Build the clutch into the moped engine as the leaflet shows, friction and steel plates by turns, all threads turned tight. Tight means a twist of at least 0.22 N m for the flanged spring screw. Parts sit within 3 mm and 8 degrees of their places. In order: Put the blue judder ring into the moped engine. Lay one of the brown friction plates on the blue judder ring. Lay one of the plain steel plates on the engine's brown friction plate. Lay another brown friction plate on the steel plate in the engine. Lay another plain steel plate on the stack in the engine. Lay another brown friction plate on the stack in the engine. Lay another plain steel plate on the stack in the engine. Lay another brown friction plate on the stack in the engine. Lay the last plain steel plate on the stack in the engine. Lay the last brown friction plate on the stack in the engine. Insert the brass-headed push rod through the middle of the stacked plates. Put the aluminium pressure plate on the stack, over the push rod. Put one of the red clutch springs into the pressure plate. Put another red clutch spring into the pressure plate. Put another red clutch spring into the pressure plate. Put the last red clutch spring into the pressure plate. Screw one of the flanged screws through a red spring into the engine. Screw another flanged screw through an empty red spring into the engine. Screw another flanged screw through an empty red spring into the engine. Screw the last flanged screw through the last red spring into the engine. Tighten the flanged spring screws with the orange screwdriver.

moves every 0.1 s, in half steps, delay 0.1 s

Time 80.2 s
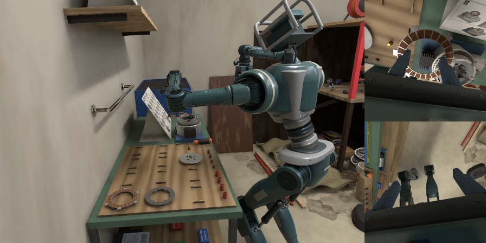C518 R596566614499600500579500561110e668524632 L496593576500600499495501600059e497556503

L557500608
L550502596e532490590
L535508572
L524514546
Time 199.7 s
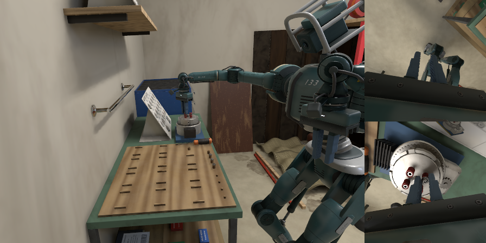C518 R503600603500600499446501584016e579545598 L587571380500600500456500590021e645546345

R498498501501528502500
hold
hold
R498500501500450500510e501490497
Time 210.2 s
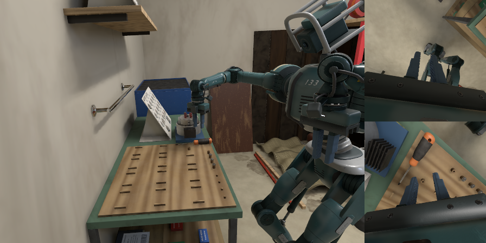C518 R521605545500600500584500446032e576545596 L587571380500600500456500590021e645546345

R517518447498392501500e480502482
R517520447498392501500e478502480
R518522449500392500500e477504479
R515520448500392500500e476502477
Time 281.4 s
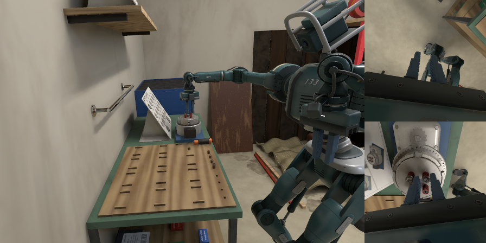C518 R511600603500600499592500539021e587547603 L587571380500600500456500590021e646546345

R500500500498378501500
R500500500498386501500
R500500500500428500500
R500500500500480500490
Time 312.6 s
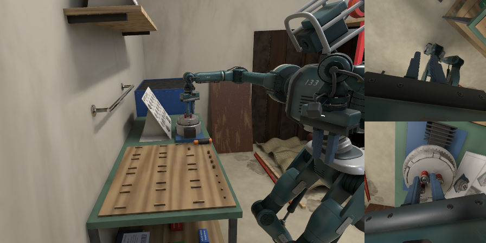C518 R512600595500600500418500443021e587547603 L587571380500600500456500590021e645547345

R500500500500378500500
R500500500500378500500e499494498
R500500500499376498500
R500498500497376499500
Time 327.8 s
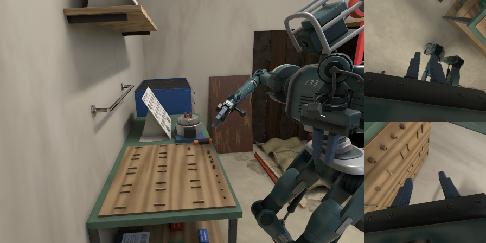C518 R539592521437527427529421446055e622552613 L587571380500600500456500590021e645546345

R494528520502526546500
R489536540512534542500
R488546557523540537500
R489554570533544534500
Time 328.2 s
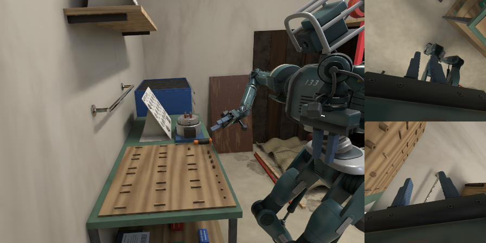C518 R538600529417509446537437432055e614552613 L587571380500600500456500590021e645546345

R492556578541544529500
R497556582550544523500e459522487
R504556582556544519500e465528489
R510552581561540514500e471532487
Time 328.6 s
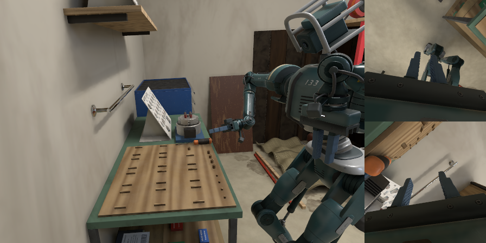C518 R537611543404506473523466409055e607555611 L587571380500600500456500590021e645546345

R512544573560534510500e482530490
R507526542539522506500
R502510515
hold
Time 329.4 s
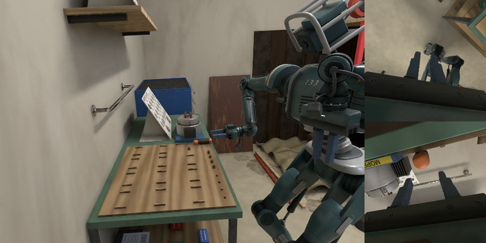C518 R538621555400505496504500400055e602562609 L587571380500600500456500590021e645546345

R464536499
R462526500
R464518499
R471512499
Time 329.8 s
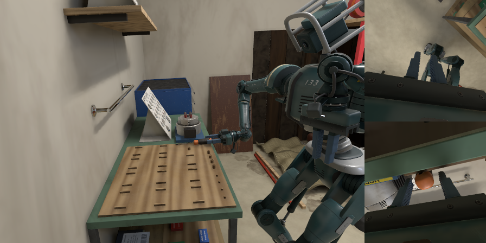C518 R529628555400505495505500400055e596567605 L587571380500600500456500590021e645546345

R478506499
R487504498
hold
hold
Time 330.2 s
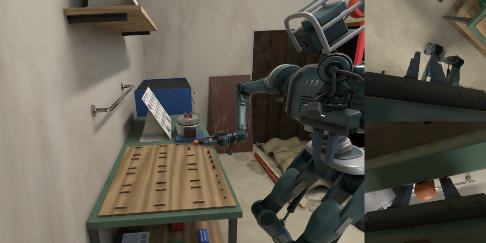C518 R526629555400505495505500400055e594568605 L587571380500600500456500590021e645546345

hold
R501498502500500500493
hold
R500500500500500500493
R501500497500500500493
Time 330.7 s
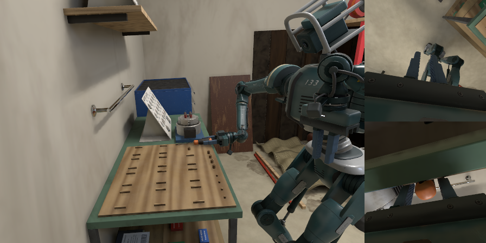C518 R526628555400506495505500400045e595568605 L587571380500600500456500590021e645546345

R500500500500500500493
R500500500500500500493
R500500500502500499493
R500500500500500500493
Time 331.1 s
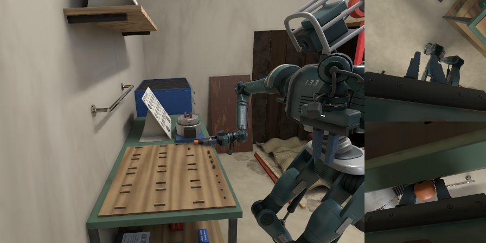C518 R526628555400506495505500400034e595568605 L587571380500600500456500590021e645546345

hold
R500500500500500500493
R497492499
R492474498
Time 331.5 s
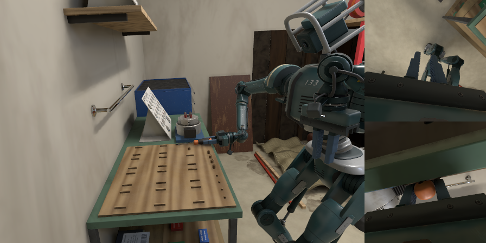C518 R526628555400506495505500400033e595568605 L587571380500600500456500590021e645546345

R481442500498502489500
R473404498497506472500
R472388496495508465500
R475398497494506468500
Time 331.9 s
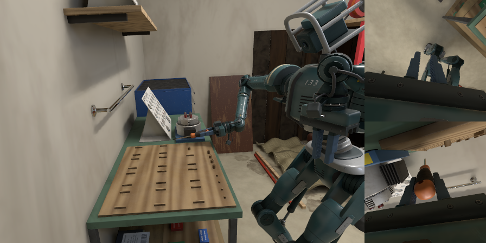C518 R522613555402520498501498400033e601559609 L587571380500600500456500590021e645546345

R475412501494506471500
R473416505495506473500
R473418505495504473500
R471422506497506472500
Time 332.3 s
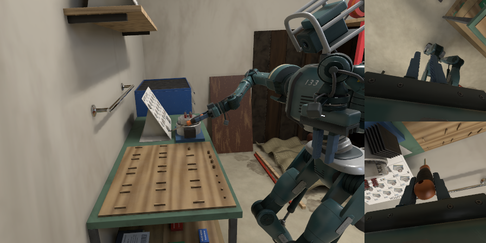C518 R516594555409541502495494400033e610551612 L587571380500600500456500590021e645546345

R467420511496506470500
R466414517496508467500
R467410523494508464500
R475412532494508459500e442478482 Le500502500
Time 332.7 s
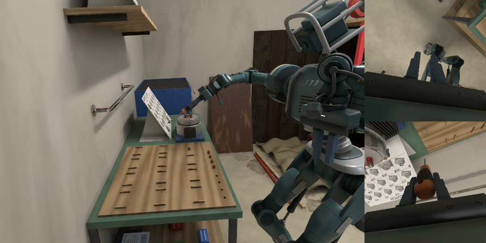C518 R508574559423564505488492401033e603549610 L587571380500600500456500590021e645546345

R481420542493508458500e444472478
R491432550494510457500e445468475
R498450553494510457500
R500464554495510458500
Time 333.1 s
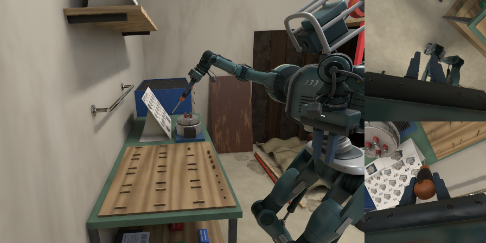C518 R506560568445583505480492402033e594544607 L587571380500600500456500590021e645547345

R499476555495510458500
R497484556494510457500
R497488556493510458500
R496494559494510457500
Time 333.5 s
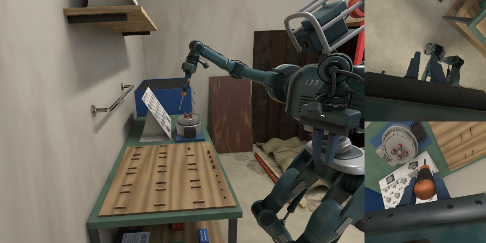C518 R506555579474597503471495404033e584539601 L587571380500600500456500590021e645547345

R501498558495510461500e456466459
R519504557498506473500e489470486
R533508553500504488500e518482515
R529518539e526500524
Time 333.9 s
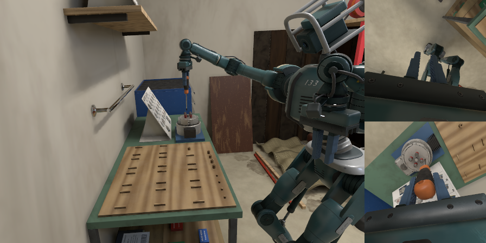C518 R508554591499600500466499406033e576533594 L587571380500600500456500590021e645547345

R516524518502500499500
R506516506
hold
hold
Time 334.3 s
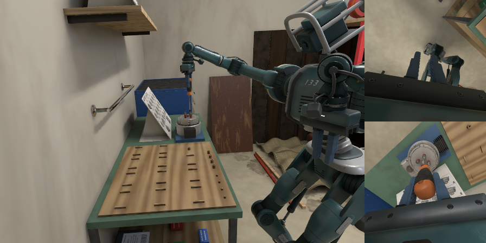C518 R512558595500600500466500406033e581534598 L587571380500600500456500590021e645547345

R500504500499504498500
R503516501499510498500
R506524501500516500500
R506520501500520500500
R504518502500522500500
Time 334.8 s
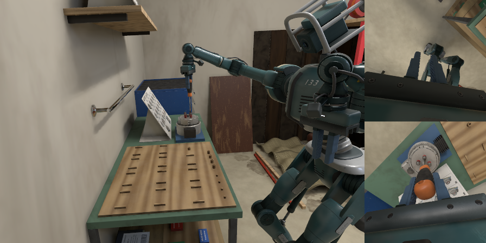C518 R512560595499600500458500409033e582535599 L587571380500600500456500590021e645547345

R501514502498522497500
R499514503498522497500
R499512503498520497500
R501512502499520498500
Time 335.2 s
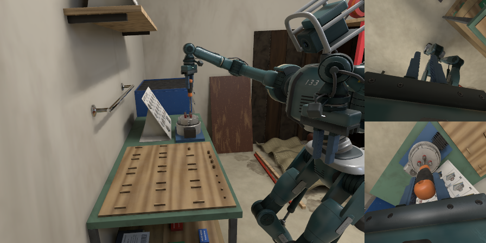C518 R512560595499600500446500416033e582535599 L587571380500600500456500590021e645547345

R501510502501520497500
R501510502500522496500
R499510503498522497500
R501510502499520498500
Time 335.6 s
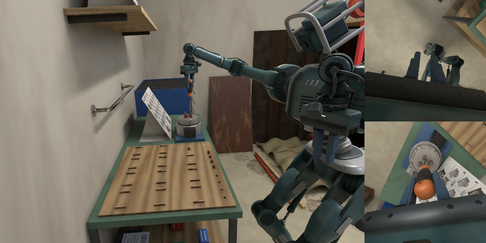C518 R512560595499600501434500425033e582535599 L587571380500600500456500590021e645547345

R500508500500520500500
R498508501500520500500
R498508501499520498500
R498508501500522500500
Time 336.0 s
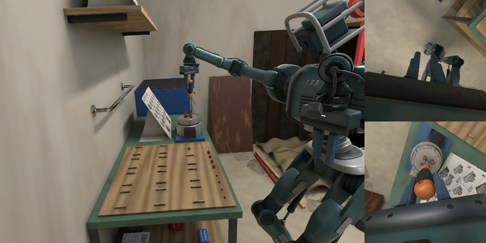C518 R513560595500600500424500436033e582536599 L587571380500600500456500590021e645547345

R500510500500522500500
R499510503500520500500
R499510503499520498500
R498510501499520498500
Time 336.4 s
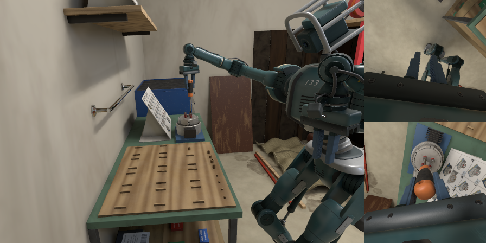C518 R513560595500600500414500449033e582536599 L587571380500600500456500590021e645547345

R500508500500520500500
R500508500500520500500
R499508503499520498500
R498510501499520498500
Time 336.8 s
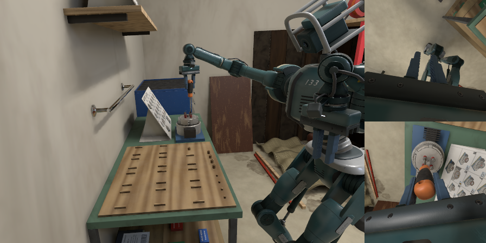C518 R513561595500600501407500463033e582536599 L587571380500600500456500590021e645547345

R500510500500522500500
R500510500500522500500
R499510503499520498500
R499510503499520498500
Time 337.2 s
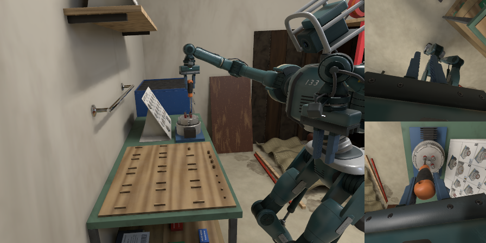C518 R513561595500600501403500476033e582536599 L587571380500600500456500590021e645547345

R498510501499520498500
R498500501500500500500
R498500501
hold
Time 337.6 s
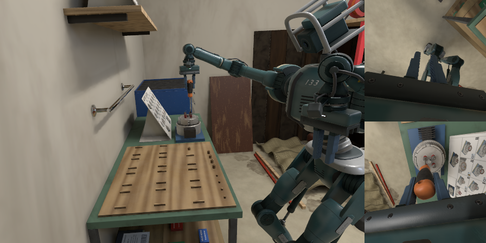C518 R513561595500600500402501481033e582536599 L587571380500600500456500590021e645547345

hold
hold
R498496501501494502500
R497492502501490502500
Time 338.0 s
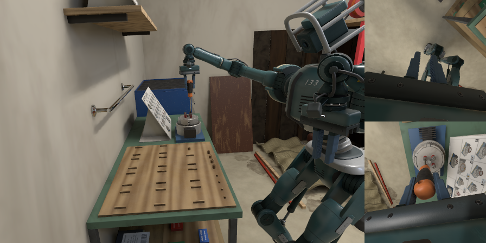C518 R513560595500600500402500480033e582536599 L587571380500600500456500590021e645547345

R487488510501486502500
R478490518503480501500
R471494525503472501500
R466498528503468501500
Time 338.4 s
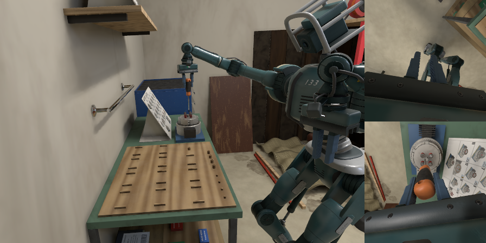C518 R510559598500600501405500468033e579535597 L587571380500600500456500590021e645547345

R471502525503472501500
R477506516504478500500
R487504510503488501500
hold
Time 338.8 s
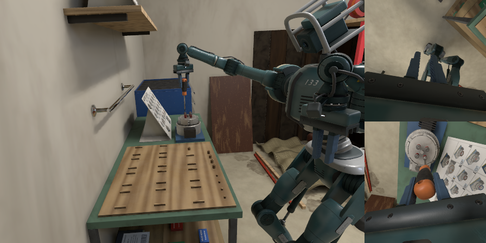C518 R504559602500600503413501451033e574533592 L587571380500600500456500590021e645547345

hold
R500500500500500500500
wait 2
R502504496500506500500
R505508492500514500500
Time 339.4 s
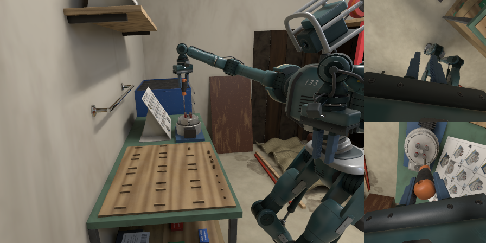C518 R504559602499600503413501451033e574533592 L587571380500600500456500590021e645547345

R504510495500516500500
R502510499499516498500
R500512500499516498500
R500510500498516497500
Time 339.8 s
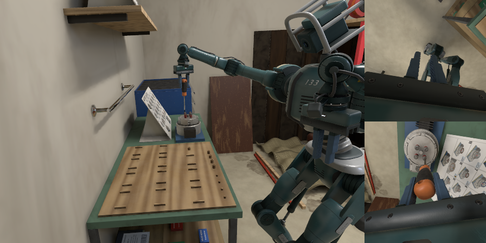C518 R504560602499600504408500461033e574534593 L587571380500600500456500590021e645547345

R498510501496516498500
R498512501496518498500
R500512500499518498500
R500510500499516498500
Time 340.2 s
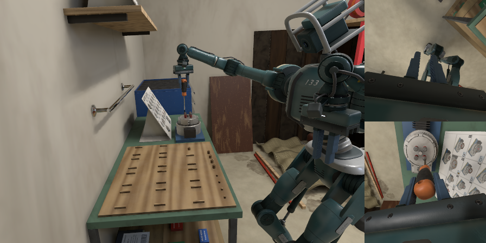C518 R504560602499600504404500473033e574534592 L587571380500600500456500590021e645547345

R499510503497516499500
R499510503497516499500
R500512500499516498500
R500510500499516498500
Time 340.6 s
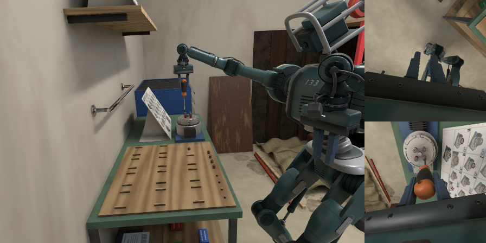C518 R504560602499600503402500483033e574534592 L587571380500600500456500590021e645547345

R498510501499516498500
R499512503496518498500
R499512503497518499500
R500510500499516498500
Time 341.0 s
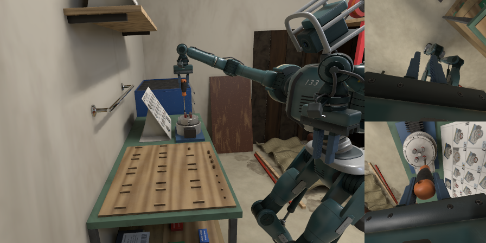C518 R504560602500600503400500496033e573534592 L587571380500600500456500590021e645547345

R498510501499516498500
R498510501499516498500
R499510503497516499500
R499512503497516499500
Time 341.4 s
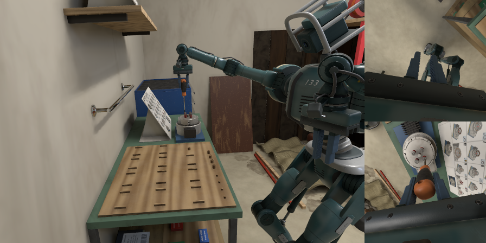C518 R504560601500600503400500508033e573534591 L587571380500600500456500590021e645547345

R498510501499518498500
R498510501499518498500
R498510501499516498500
R501512502499516498500
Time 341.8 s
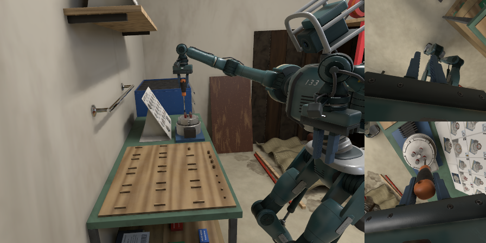C518 R504560602501600503402500519033e573534591 L587571380500600500456500590021e645547345

R501510502499516498500
R499510503497516499500
R499510503499518498500
R498510501499518498500
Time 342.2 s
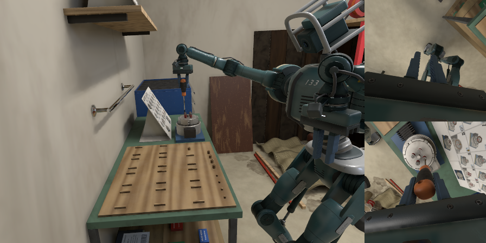C518 R504560602500600502405500530033e573534591 L587571380500600500456500590021e645547345

R498512501499516498500
R499510503499516498500
R499510503499516498500
R501510502499516498500
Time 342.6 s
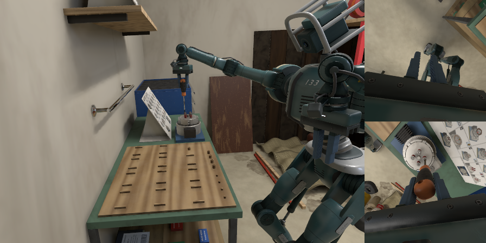C518 R504560602501600502409500541033e572534591 L587571380500600500456500590021e645547345

R500512500499516498500
R499510503499518498500
R499510503499518498500
R499512503499516498500
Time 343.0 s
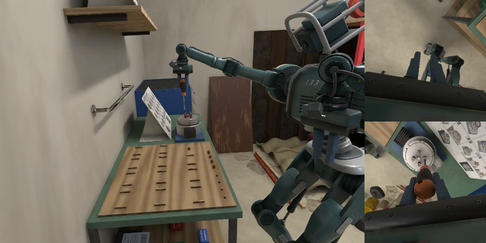C518 R504560602501600502415500552033e572534590 L587571380500600500456500590021e645547345

R501512502499516498500
R499510503499516498500
R499510503499516498500
R498508501500518500500
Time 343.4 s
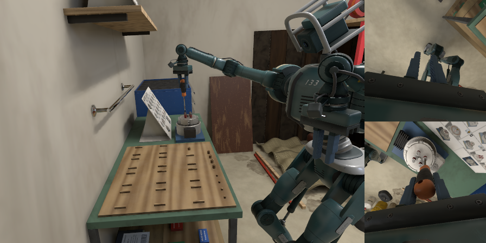C518 R504560602502600502421501562033e572534590 L587571380500600500456500590021e645547345

R498508501500518500500
R498510501498516501500
R498510501498516501500
R498510501498516501500
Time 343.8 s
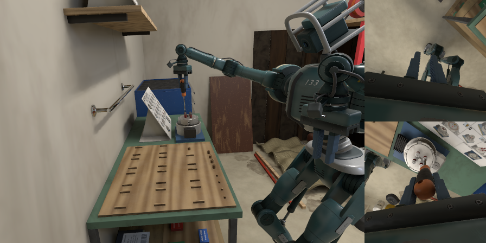C518 R504560602502600502430500572033e572535590 L587571380500600500456500590021e645547345

R497510502497516499500
R498510504497516499500
R498510501500516500500
R498510501500518500500
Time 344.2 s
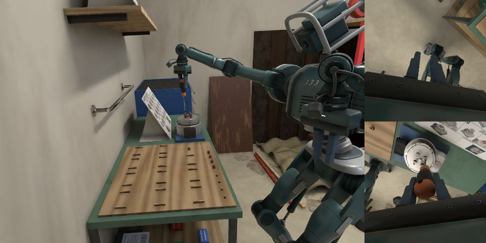C518 R504560602502600501438501579033e571535590 L587571380500600500456500590021e645547345

R499510503498518501500
R498510504497516499500
R497510502497516499500
R498510501500516500500
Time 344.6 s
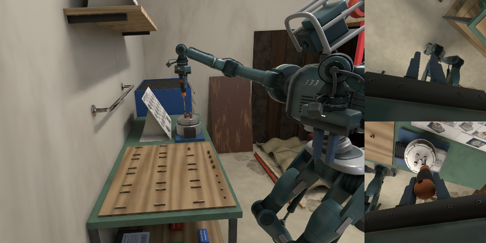C518 R504560602502600500450501586033e571535590 L587571380500600500456500590021e645547345

R498510501500516500500
R499510503498518501500
R498510501499518498500
R498510501499516498500
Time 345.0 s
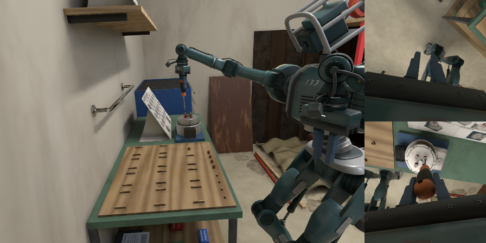C518 R504560602502600501459500591033e571535590 L587571380500600500456500590021e645547345

R498510501499516498500
R499510503498516501500
R499510503498516501500
R498510501497516499500
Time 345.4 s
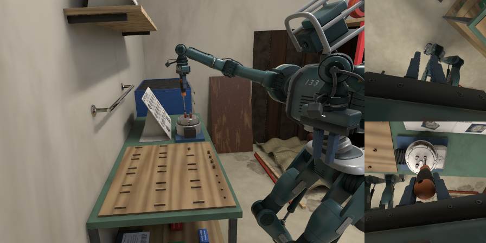C518 R504560602502600500470500595033e571535590 L587571380500600500456500590021e645547345

R498510501499516498500
R498510501500516500500
R498508501498516501500
R498508501498518501500
